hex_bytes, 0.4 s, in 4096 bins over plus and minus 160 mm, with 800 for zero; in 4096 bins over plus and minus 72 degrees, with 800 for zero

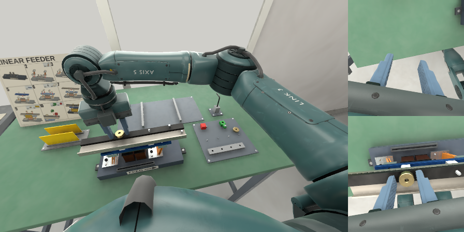R -169 323 253, 1 100 0, 94 -1 34, 35. L -463 255 133, -1 100 1, 97 1 -25, 45. Base. Head -11 45. Camera 488, 0 71 71, 100 0 0

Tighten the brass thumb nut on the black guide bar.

8078038008027FE300AD7800800800800800800966800800800800800
